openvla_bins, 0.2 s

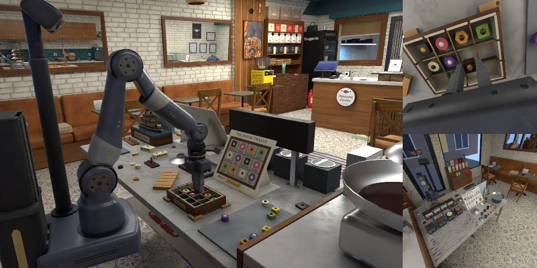R -12 204 1096, 4 97 26, 61 18 -77, 24. Base. Camera 561, -3 -96 -26

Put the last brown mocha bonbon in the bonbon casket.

128 132 132 127 131 128 54 128 128 128
